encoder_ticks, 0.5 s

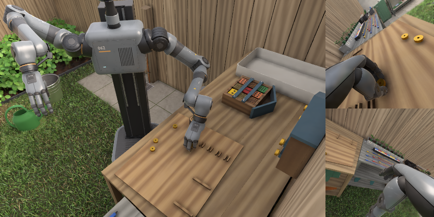R joints 51 126 -33 143 109 -46 28, 451 -260 324, 0 1 -100, 94 34 1, 96, tips 17 -13 122, 29 106 123, 6 107 125, -18 107 121. L joints -10 51 -1 118 58 -62 -12, 484 345 25, -1 0 -100, -86 50 0, 21, tips 17 -26 124, 25 -63 125, 6 -65 125, -13 -40 66. Torso joints 630. Base. Camera 1196 232 946, -73 -1 -68, 3 100 -5
2630,3478,1669,3675,3286,1519,2368,96,17,-13,122,29,106,123,6,107,125,-18,107,121,1935,2626,2040,3396,2711,1341,1910,21,17,-26,124,25,-63,125,6,-65,125,-13,-40,66,630,0,0,2048

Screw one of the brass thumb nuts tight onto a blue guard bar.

2630,3478,1669,3675,3286,1519,2368,96,17,-13,122,29,106,124,6,107,125,-18,107,121,1935,2626,2040,3396,2711,1341,1910,2,18,-38,121,24,-55,123,6,-59,123,-13,-40,64,630,0,0,2048
